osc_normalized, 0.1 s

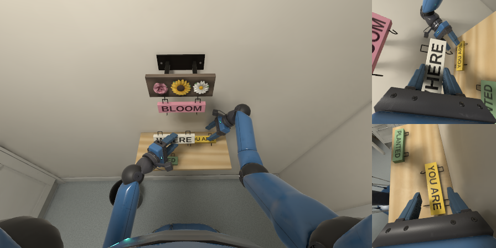R 609 -130 934, -1 61 -79, 100 2 -1, 64. L 473 53 1078, 78 -58 -24, -30 0 -96, 44. Base. Head 0 53. Camera 106 0 1679, 61 0 -80, 0 -100 0

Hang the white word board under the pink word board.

[0.000, 0.000, 0.000, 0.000, 0.000, 0.000, -0.36, 0.017, -0.051, 0.078, 0.003, -0.098, 0.006, 0.27, 0.000, 0.000, 0.000, 0.000, 0.000]
